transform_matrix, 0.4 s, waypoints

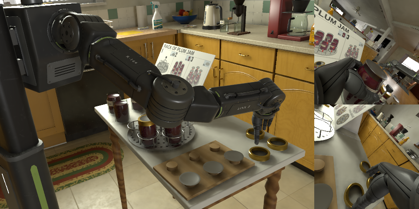R 425 -563 80, 0 1 -100, 93 37 0, 81, tips 13 -7 104, 18 86 105, 3 86 105, -11 86 102, -23 85 87. L 462 -66 195, -63 -75 -18, -77 64 0, 57, tips 13 -2 105, 17 -72 105, 3 -72 106, -12 -74 103, -23 -74 91. Base. Camera -354 -848 532, 68 62 -39, 65 -75 -7
right matrix: -0.373 0.928 -0.002 0.425 0.928 0.373 0.008 -0.563 0.008 0.002 -1.000 0.080; gripper: 0.081; thumb: 0.013 -0.007 0.104; index: 0.018 0.086 0.105; middle: 0.003 0.086 0.105; ring: -0.011 0.086 0.102; little: -0.023 0.085 0.087
left matrix: -0.122 -0.766 -0.631 0.462 -0.138 0.642 -0.754 -0.066 0.983 -0.005 -0.184 0.195; gripper: 0.057; thumb: 0.013 -0.002 0.105; index: 0.017 -0.072 0.105; middle: 0.003 -0.072 0.106; ring: -0.012 -0.074 0.103; little: -0.023 -0.074 0.091
base: 0.000 0.000 0.000

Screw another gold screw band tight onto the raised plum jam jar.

right matrix: -0.372 0.928 -0.001 0.425 0.928 0.372 -0.003 -0.573 -0.003 -0.002 -1.000 0.062
left matrix: -0.122 -0.766 -0.631 0.462 -0.137 0.643 -0.754 -0.065 0.983 -0.006 -0.184 0.196; gripper: 0.042; thumb: 0.012 -0.043 0.100; index: 0.017 -0.048 0.101; middle: 0.004 -0.058 0.103; ring: -0.011 -0.067 0.102; little: -0.022 -0.067 0.093
